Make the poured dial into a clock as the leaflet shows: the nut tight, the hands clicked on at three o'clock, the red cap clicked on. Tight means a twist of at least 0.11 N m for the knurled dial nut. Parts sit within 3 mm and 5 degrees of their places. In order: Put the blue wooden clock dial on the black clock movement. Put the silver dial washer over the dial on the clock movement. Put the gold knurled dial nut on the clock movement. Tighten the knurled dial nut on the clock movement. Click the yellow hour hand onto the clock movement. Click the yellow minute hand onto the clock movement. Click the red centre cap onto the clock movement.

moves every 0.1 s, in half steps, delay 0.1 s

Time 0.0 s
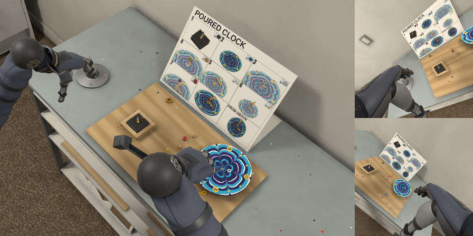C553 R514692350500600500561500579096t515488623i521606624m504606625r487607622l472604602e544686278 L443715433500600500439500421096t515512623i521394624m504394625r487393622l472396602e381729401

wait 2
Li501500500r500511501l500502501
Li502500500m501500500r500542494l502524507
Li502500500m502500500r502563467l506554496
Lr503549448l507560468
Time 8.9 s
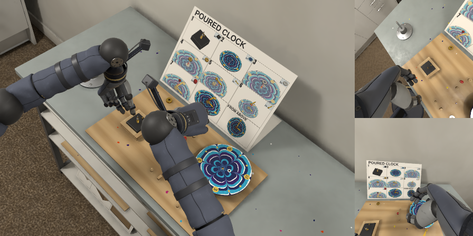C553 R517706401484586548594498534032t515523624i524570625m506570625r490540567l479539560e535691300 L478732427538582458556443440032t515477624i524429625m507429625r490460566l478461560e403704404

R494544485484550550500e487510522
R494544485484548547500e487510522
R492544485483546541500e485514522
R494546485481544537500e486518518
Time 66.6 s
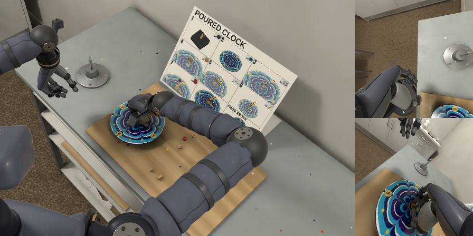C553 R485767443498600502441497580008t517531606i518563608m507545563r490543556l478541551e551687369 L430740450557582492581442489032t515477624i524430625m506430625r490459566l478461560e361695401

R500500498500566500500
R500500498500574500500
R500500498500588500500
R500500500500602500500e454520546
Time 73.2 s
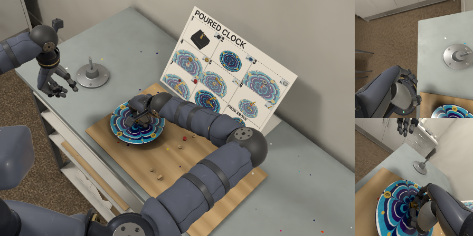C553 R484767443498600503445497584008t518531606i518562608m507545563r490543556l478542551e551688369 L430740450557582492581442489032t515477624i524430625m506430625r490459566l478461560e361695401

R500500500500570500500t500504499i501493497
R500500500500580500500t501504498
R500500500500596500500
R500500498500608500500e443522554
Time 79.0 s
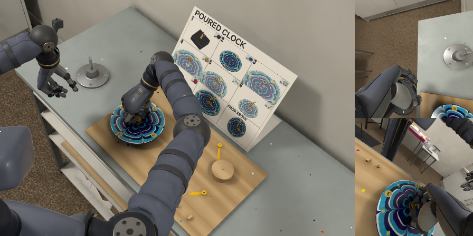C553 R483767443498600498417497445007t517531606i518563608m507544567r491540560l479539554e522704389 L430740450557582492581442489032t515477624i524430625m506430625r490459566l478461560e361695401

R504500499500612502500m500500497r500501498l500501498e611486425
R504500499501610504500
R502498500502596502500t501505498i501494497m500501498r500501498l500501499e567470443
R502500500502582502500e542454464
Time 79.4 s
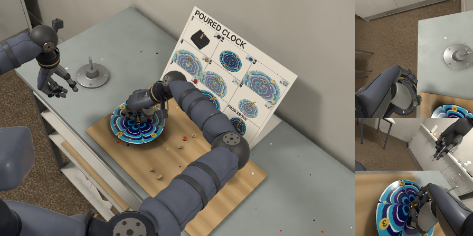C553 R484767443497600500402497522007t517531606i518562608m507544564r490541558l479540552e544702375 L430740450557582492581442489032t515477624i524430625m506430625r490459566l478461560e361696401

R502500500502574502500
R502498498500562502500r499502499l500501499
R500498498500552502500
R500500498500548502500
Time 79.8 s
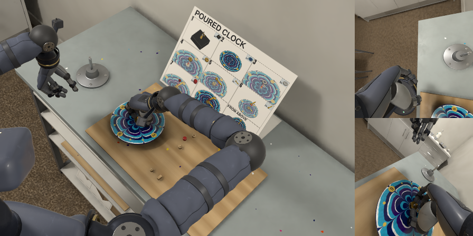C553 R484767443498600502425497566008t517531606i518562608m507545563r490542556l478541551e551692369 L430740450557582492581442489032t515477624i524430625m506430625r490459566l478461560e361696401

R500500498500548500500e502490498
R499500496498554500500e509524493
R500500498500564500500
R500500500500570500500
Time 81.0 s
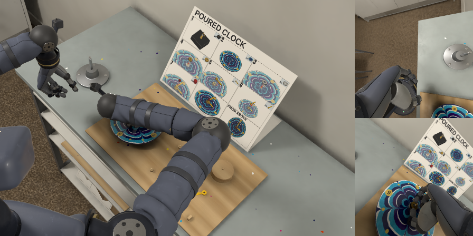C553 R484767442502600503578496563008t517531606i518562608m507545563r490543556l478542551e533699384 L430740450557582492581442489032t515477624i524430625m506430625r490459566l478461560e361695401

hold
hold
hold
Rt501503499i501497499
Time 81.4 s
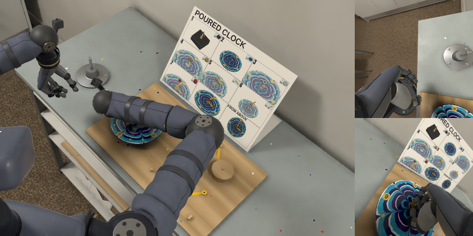C553 R484767442503600502583496555008t517531606i518562608m507545563r490543556l478542551e529700386 L430740450557582492581442489032t515477624i524430625m506430625r490459566l478461560e361696401

R500500500500492500500t500501500i500499500
R502500502500466500500t500499500i500501500
R502500502500436500500t500497501i500502500
R502500502500412500500t500496500i500503499e569478455
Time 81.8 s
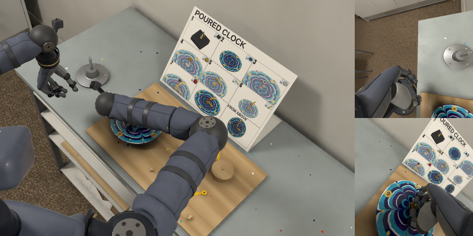C553 R484767442503600503573496569010t517530607i518564608m507545563r490543556l478542551e531700385 L430740450557582492581442489032t515477624i524430625m506430625r490459566l478461560e361695401

R502500502498396500500
R502500500498390500500t499497500e571480440
R500500500500392502500t499499499i499501500m500499503r500499502l500499501
R498498500502406502500m500500506r501497503l501497503e539472461 Le500502500
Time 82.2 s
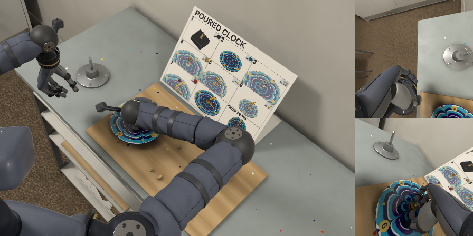C553 R485767442501600502506498600015t517526607i518567607m507545563r490543556l478542551e546695375 L430740450557582492581442489032t515477624i524430625m506430625r490459566l478461560e361696401

R500500500500424502500m500500506r500498506l500499504
R500500500500432502500t501501500m500500506r500499504l500499503
R500500500500438502500m499499505r500500503l500501504e500474498
R500498502500446502500r500500502l501499504
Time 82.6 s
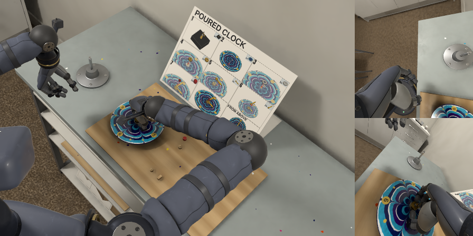C553 R484767442499600502451497587014t517526606i517567607m507544571r490540561l478540555e551690369 L430740450557582492581442489032t515477624i524430625m506430625r490459566l478461560e361696401

R499496504502452500500m500500502r500500502l501499504
R498498502502452500500r500500502e506542497
R500500500500448500500r500500502
R502502500498438500500r500500502
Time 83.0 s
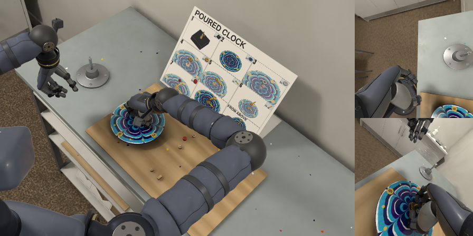C553 R484767443498600502423497564014t517527606i517567607m506544574r490540564l479539559e551691369 L430740450557582492581442489032t515477624i524430625m506430625r490459566l478461560e361696401

R498500500500430500500
R494500501500422502500
R496500501500408500500e444528548
R498500500500396500500
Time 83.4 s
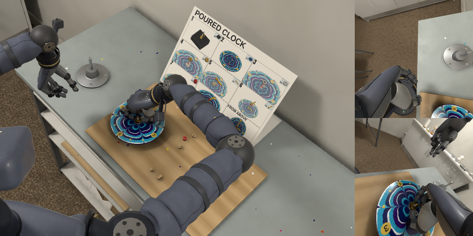C553 R484767443496600500401496515014t517527606i517567607m506544574r490540566l479539560e547701373 L430740450557582492581442489032t515477624i524430625m506430625r490459566l478461560e361696401

R496500501500390500500e398510570
R496500499500388498500
R498500498502388498500
R500500498502392498500
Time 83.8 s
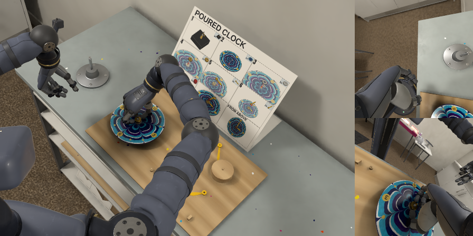C553 R483767443496600498428496431014t517527606i517567607m506544574r490540566l479539560e520705390 L430740450557582492581442489032t515477624i524430625m506430625r490459566l478461560e361696401

R500500498499404496500
R500498498499422496500
R502498500501456496500
R504498499501484496500
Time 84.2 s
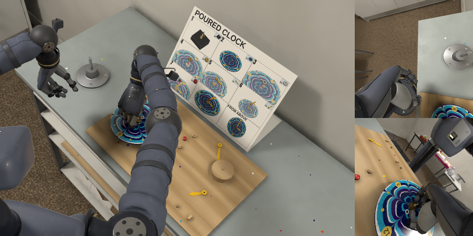C553 R483767442497600496473495404014t517527606i517567607m506544574r490540566l479539560e504705395 L430740450557582492581442489032t515477624i524430625m506430625r490459566l478461560e361696401

hold
hold
Rt500505500i500495500
hold
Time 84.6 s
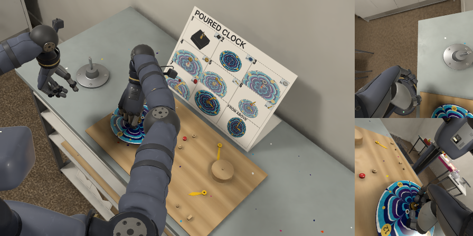C553 R483767442499600496476496403014t517527606i517567607m506544574r490540566l479539560e502705395 L430740450557582492581442489032t515477624i524430625m506430625r490459566l478461560e361696401

Ri501495500
R500500500t500498500i500499500
Rt500501499i500497499m500500499r500500499l500500499
Rt501504498i501495497m500500497r500500497l501500497
R500500500500508500500t500505498e504492501
R500500502500536500500t500506498i501494497m500500497r500500497l501501497
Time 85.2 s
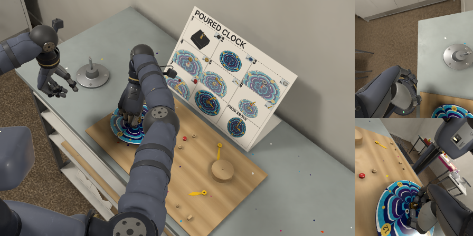C553 R483767442499600497476496403009t518530606i518563608m507544572r490540564l479539558e502705395 L430740450557582492581442489032t515477624i524430625m506430625r490459566l478461560e361696401

R502500502500566500500i501494498m500500497r500500497l501500497
R502500502500590500500t501506498m500500497l500500498
R502500502500604502500m500500497r500500497l500500498e625500453
R502500502500612502500
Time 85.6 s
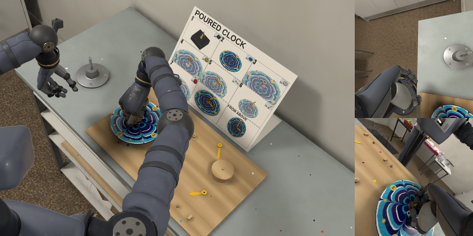C553 R483767443499600497437497422008t517531606i518563607m507544568r490540561l479539555e515705392 L430740450557582492581442489032t515477624i524430625m506430625r490459566l478461560e361696401

R504498499500612502500m500500497r500501497l500501498e624492431
R504498499502612502500
R502498500502608502500m500500497l500501498
R502498500502596502500e565472445
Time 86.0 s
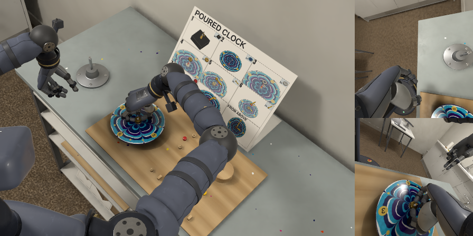C553 R484767443498600499400498493007t517531606i518563607m507544565r490541558l479540553e540703379 L430740450557582492581442489032t515477624i524430625m506430625r490459566l478461560e361696401

R502498500502582502500m500501498r500501499l500501499e542454464
R500498500502574502500
R500498500500562502500e512448486
R500500498500554502500r499502499
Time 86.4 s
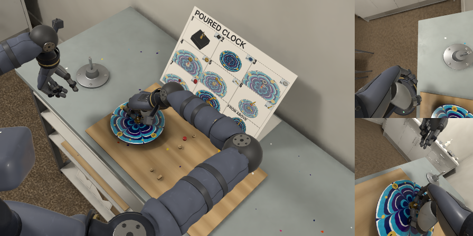C553 R484767443498600502416497554008t517531606i518563607m507545563r490541556l478541551e550695370 L430740450557582492581442489032t515477624i524430625m506430625r490459566l478461560e361696401

R500500498500550500500e498464500
R500500498500548500500e502490498
R500500498498552500500
R500500498498560500500
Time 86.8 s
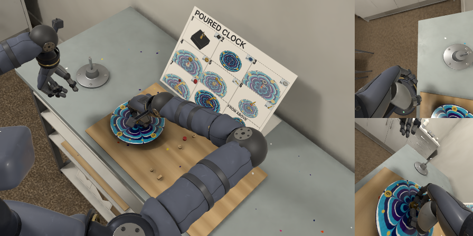C553 R484767443498600503442497581008t517531606i518563607m507545562r490543556l478541551e551688369 L430740450557582492581442489032t515477624i524430625m506430625r490459566l478461560e361696401

R500500498500564500500
R500500500502568500500
R500500500500586500500e470518532
R500500498500604500500
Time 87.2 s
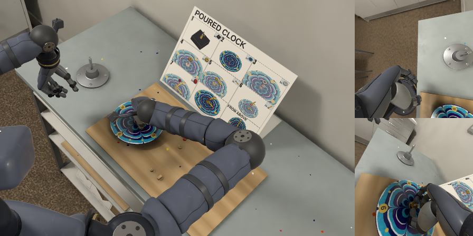C553 R485767442499600503484497599008t517531606i518563608m507545562r490543556l478541551e550692370 L430740450557582492581442489032t515477624i524430625m506430625r490459566l478461560e361696401

R500500498500612498500e430518562
R500500498500610498500
R500498498498598498500e426514552
R500500498498578498500 Le496494499
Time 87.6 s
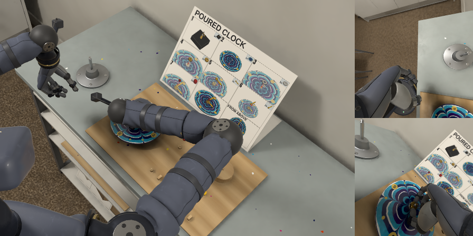C553 R485767442501600504558496581008t517531606i518563608m507545562r490543556l478541551e537696382 L430740450557582492581442489032t515477624i524430625m506430625r490459566l478461560e361696401

R500500498498544498500
R500500498498516498500
hold
hold
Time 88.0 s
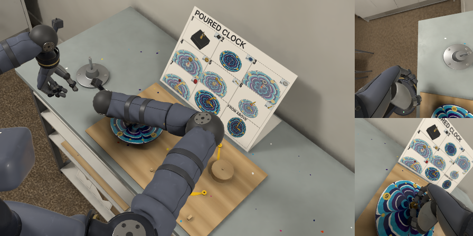C553 R484767442503600502583496556008t517531606i518563608m507545562r490543556l478541551e529698387 L430740450557582492581442489032t515477624i524430625m506430625r490459566l478461560e361695401

Rt501504498i500496498
R500500500500494500500t500501500i500499500
R502500500500466500500t500499500i500501500
R502498502500436500500t500497501i500502500
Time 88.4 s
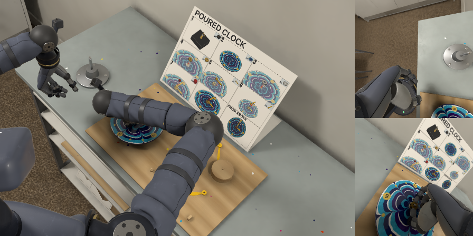C553 R484767442503600502582496557008t517531606i518563608m507545562r490543556l478541551e529698387 L430740450557582492581442489032t515477624i524430625m506430625r490459566l478461560e361695401

R502500502500412500500t500496500i500503499e569478455
R502500502500396502500t500497501
R502500500500390502500t500498500i500502500
R500500500500392500500m500499505r500499502l501498502e559482444 Le500502500
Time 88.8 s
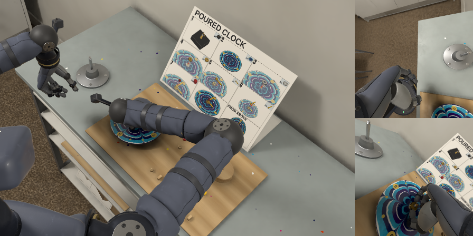C553 R485767442501600503536497593014t517527607i518566607m507545562r490543556l478541551e542694378 L430739450557582492581442489032t515477624i524430625m506430625r490459566l478461560e361694401

R498498500500408500500m500498507r500498506l501498505e535468463
R498498502500426502500m500498507r500499504l501498505
R500500502500434502500m500500506r500497504e505466491
R500500502500440502500m500501505r500498504l500500502
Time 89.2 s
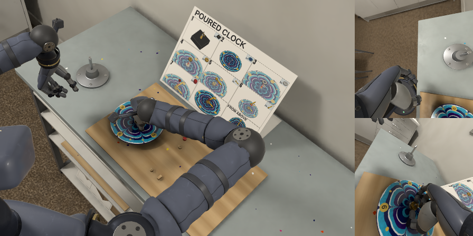C553 R484767442500600503468497595014t517526607i518567607m507543569r490541560l479539555e550689370 L430740450557582492581442489032t515477624i524430625m506430625r490459566l478461560e361694401

R500496502500448502500l500500502
R500498502500452502500e504514497
R500500502502452500500r500501502l500500502e509546495
R500500500500452500500e509564495 Le502500500
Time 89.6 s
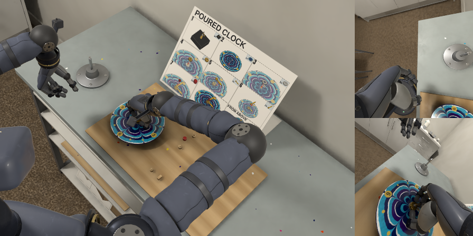C553 R484767443498600502434497575014t517526607i518567607m507544574r490539564l478539558e550686370 L430740450557582492581442489032t515477624i524430625m506430625r490459566l478461560e361695401

R500500500500444500500
R498502500500434500500
R496500501500426500500
R496500501500412500500 L498500500
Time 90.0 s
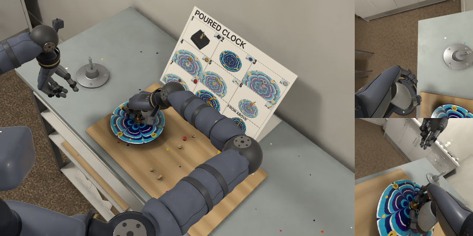C553 R484767443497600501409497542014t517526607i518567607m507544574r490540566l478539559e549698371 L430740450557582492581442489032t515477624i524430625m506430625r490459566l478461560e361695401

R496500501500398500500e427524558
R496500499500390500500
R496498501500388500500
R498500498500388498500e373500565
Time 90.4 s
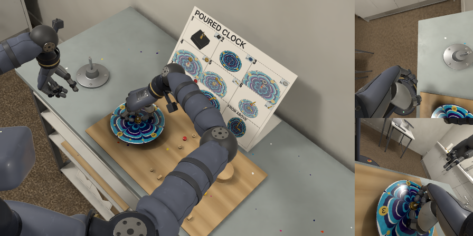C553 R484767443496600499404496472014t517526607i518567607m507544574r490540566l478539559e535704382 L430740450557582492581442489032t515477624i524430625m506430625r490459566l478461560e361695401

R498500498502390498500
R500498498501400496500
R500498498499414496500
R502498500499446496500
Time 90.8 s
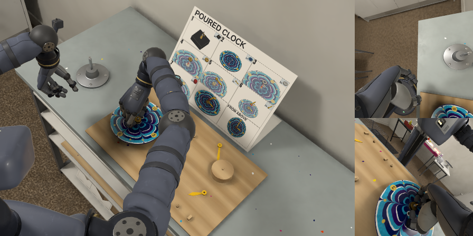C553 R483767442496600497453496412014t517526607i518567607m507544574r490540566l478539559e510705394 L430740450557582492581442489032t515477624i524430625m506430625r490459566l478461560e361695401

R502498502501478496500
hold
hold
hold
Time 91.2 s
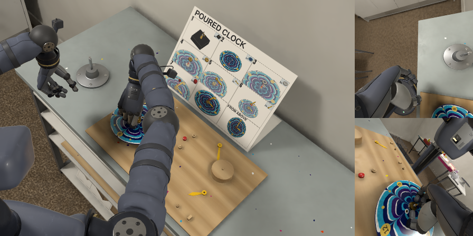C553 R483767442498600496476496403014t517526607i518567607m507544574r490540566l478539559e502705395 L430740450557582492581442489032t515477624i524430625m506430625r490459566l478461560e361695401

R500500500
Rt500505499i500495500
hold
Rt500504500i500495500
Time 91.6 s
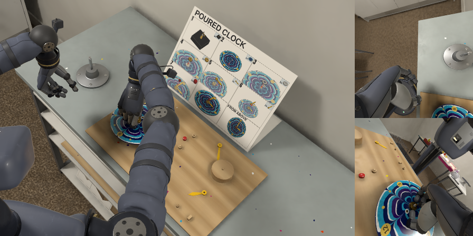C553 R483767442499600497475496403013t517527607i518566608m507544574r490540566l478539559e502705395 L430740450557582492581442489032t515477624i524430625m506430625r490459566l478461560e361695401

Rt500498500i500499500
Rt501501499i501498499m500500499
Rt501504498i501496498m500500497r500500497l501501498
R500500500500512500500t501506498i501495497
R500500500500538500500m500500497r500500497l501501497e536496495
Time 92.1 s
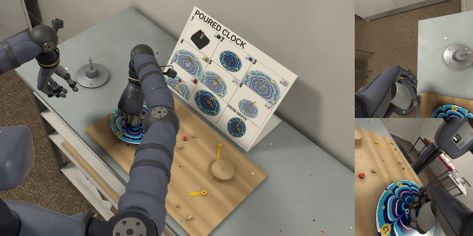C553 R483767442499600497475497403009t517530606i518563607m507544572r490540564l479539558e502705395 L430740450557582492581442489032t515477624i524430625m506430625r490459566l478461560e361695401

R502500502500566500500t501506498i501494498m500500497r500500497
R504500501500588500500m500500497l500500498
R504502501500600502500m500500497r500500497l500500498e618502458
R502502500500602502500m500500497l500500498
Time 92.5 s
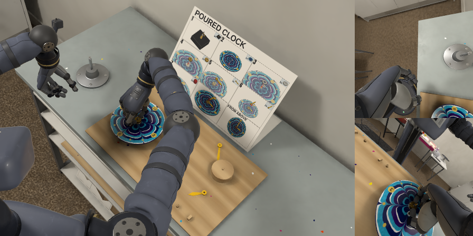C553 R483767443498600498430497429008t517531606i518563607m507544568r490540561l479540555e515705392 L430740450557582492581442489032t515477624i524430625m506430625r490459566l478461560e361695401

R502500500500604502500m500500497r500501497l500501498
R502500500500604502500e606488430
R502500500502602502500i501493497m500501497r500501498l500501498
R502500498502598502500
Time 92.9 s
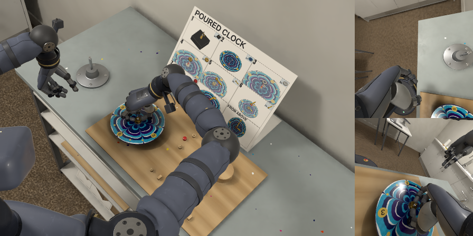C553 R484767443498600499400498497008t517531606i518563608m507544565r490541558l478541553e539703380 L430740450557582492581442489032t515477624i524430625m506430625r490459566l478461560e361695401

R502500498500592502500e554458450
R502500498500576502500r500501499l500501499
R500500498502560502500
R500500498502552502500e503452496
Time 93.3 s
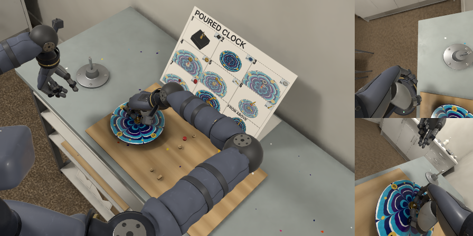C553 R484767443498600501417497556008t517531606i518563608m507545563r490542557l478542551e550696370 L430740450557582492581442489032t515477624i524430625m506430625r490459566l478461560e361695401

R500500498500548500500r499501499
R500500498500548500500e498476500
R497502496500548500500e507510493
R498502498500550500500e509536493
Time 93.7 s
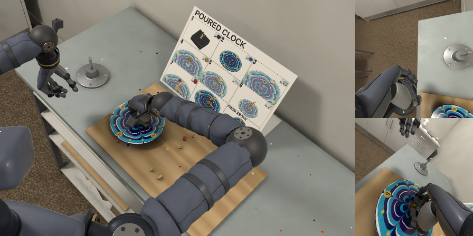C553 R484767443498600503442497581008t517531606i518563608m507545563r490543556l478542551e550687369 L430740450557582492581442489032t515477624i524430625m506430625r490459566l478461560e361695401

R500502498500550500500
R500500498500558500500
R500500498500564500500
R500500500500548500500e493538507
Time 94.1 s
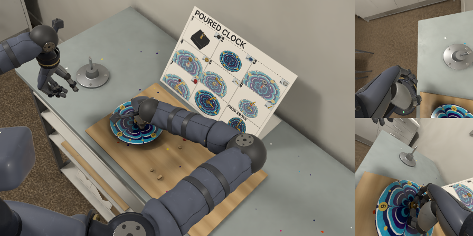C553 R485767442499600503479497598008t517531606i518563608m507545563r490543556l478542551e551693369 L430740450557582492581442489032t515477624i524430625m506430625r490459566l478461560e361695401

R500500500500522500500
R500500500
hold
Rt501506497i501493497
R498500500500514500500t502511494i502488494m500500501r500500501l501499501
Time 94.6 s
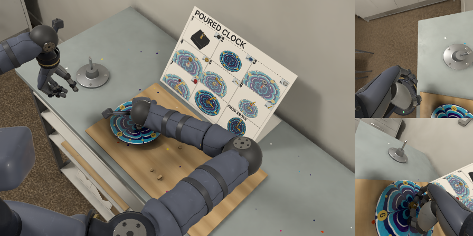C553 R485767442500600504494496600008t517531606i518562608m507545563r490543556l478542551e550698370 L430740450557582492581442489032t515477624i524430625m506430625r490459566l478461560e361695401

R500500500500534500500t502516492i503484492
R498500498500550500500i503484491l501500500
R496502499500558500500t503517491i501483490m500500499r500501499l500500499
R496502499500562500500e457512538
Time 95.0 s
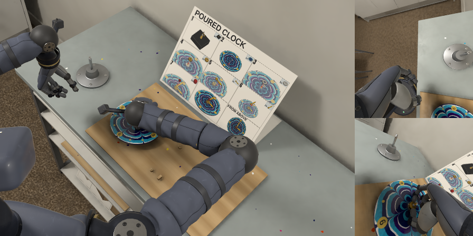C553 R485767442500600504516496599007t515531606i526561608m507545564r490542557l478542552e547700373 L430740450557582492581442489032t515477624i524430625m506430625r490459566l478461560e361695401

R498502498498564498500t506517491i498483490
R500502500498566498500
R500502500500564500500e446512537
R498502500500558500500
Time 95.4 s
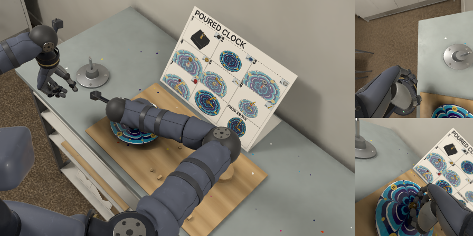C553 R485767442502600503558497581008t516531607i519562608m507545563r490543556l478542551e538703380 L430740450557582492581442489032t515477624i524430625m506430625r490459566l478461560e361695401

R498502500500550500500
R498502500500532500500
hold
hold
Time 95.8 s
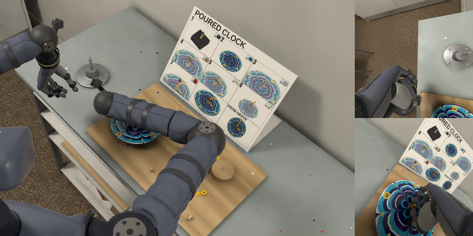C553 R484767442503600503582496557007t515531607i519562608m507545563r490543556l478542551e530705385 L430740450557582492581442489032t515477624i524430625m506430625r490459566l478461560e361695401

Rt505515493i501485492
Rt502506497i500493497
Rt500499500i501500500
R500500500t500498500i502502500
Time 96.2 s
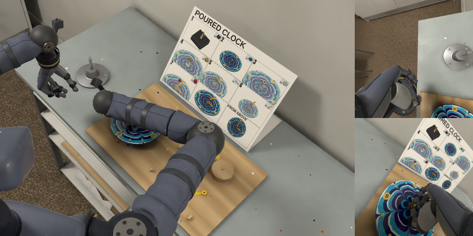C553 R484767442503600502583496556008t516531607i518562608m507545563r490543556l478542551e530705385 L430740450557582492581442489032t515477624i524430625m506430625r490459566l478461560e361695401

Rt500496501i501503500
Rt499496500i500504500
Rt500494500i499506499m500499504r500498504l500499503
Rt501497499i498504499m500498507r500499503
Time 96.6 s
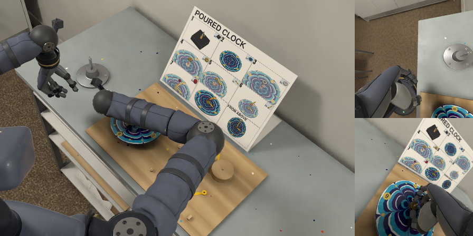C553 R484767442503600502583497556013t515527607i519566609m507545563r490543556l478542551e530705385 L430740450557582492581442489032t515477624i524430625m506430625r490459566l478461560e361695401

Rm500498507r500498507l501498506
Rm500500506r500500504
Rt501500500m500501505r500500504l500500503
Rr500500502l500500502
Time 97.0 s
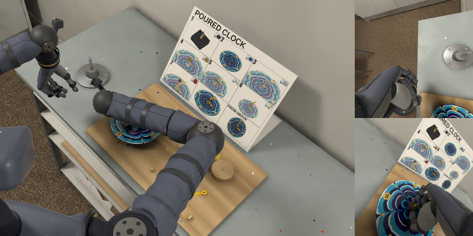C553 R484767442503600502583497556017t516524606i517570608m507543571r490541562l478539557e530705385 L430740450557582492581442489032t515477624i524430625m506430625r490459566l478461560e361695401

R500498500r500500502
R500484500
R500466500r500499501l501500501
R500452500r500499501
